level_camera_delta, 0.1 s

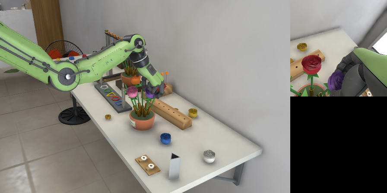R 32 450 943, -13 94 33, 87 27 -41, 35, tips 15 21 124, 24 72 125, 6 71 125, -10 43 56. Base. Camera 1492, 1 45 89, 100 -2 0

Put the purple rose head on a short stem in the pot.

R500502501500500500485t503524494i498486497m500489496r500500500
